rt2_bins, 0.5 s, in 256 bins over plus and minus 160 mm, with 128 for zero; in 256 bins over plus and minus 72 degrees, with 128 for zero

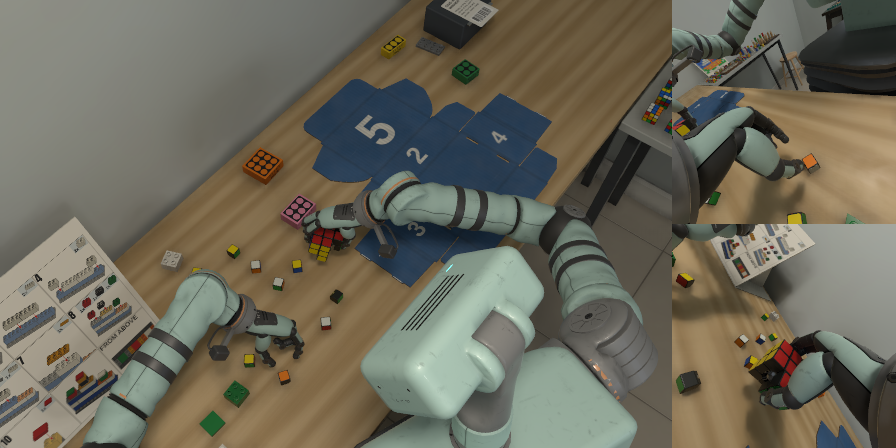R 542 -55 89, 13 15 -98, 64 74 20, 50, tips 13 8 105, 20 71 105, 5 71 105. L 388 115 59, -34 6 -94, 18 98 0, 18, tips 13 -18 104, 13 -61 105, 6 -36 62. Base. Camera -49 246 1185, 47 -26 -84, -49 -87 -1

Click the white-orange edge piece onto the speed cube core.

0 107 152 108 115 140 85 145 128 126 130 128 129 129 128 130 129 128 128 128 128 128 128 199 128 128 128 128 128 128 128 128 128 128 128 128
